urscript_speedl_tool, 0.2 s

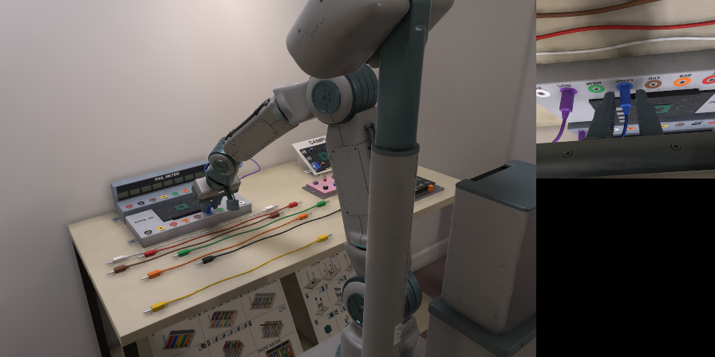R -182 512 1048, -33 80 50, -84 0 -55, 22. Base. Camera 570, -2 39 92, 100 5 0

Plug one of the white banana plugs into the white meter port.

speedl(in_tool([0.001, -0.003, -0.002, 0.00, 0.00, 0.00]), a=5)
rq_move(204)
set_base([0.000, 0.000, 0.00])
